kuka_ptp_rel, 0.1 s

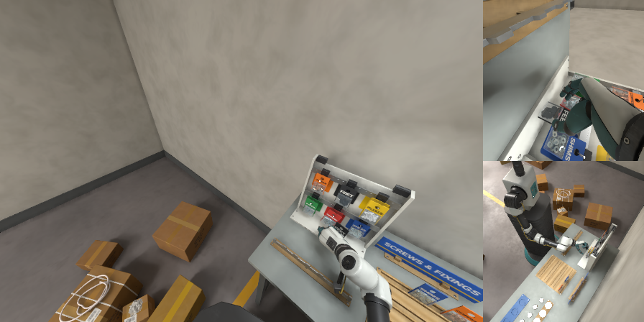R joints 9 8 80 -142 35 73, 567 -163 65, 73 -36 -57, 38 92 -10, 53, tips 15 14 124, 24 81 125, 6 82 125, -10 40 66, -21 39 59. Torso joints 439. Base. Camera 70 35 751, 72 35 -60, 43 -90 0

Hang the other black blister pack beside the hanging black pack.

PTP_REL {A1 0.02, A2 -0.18, A3 -0.32, A4 -0.30, A5 -0.45, A6 0.16}
GRIP(54.9)
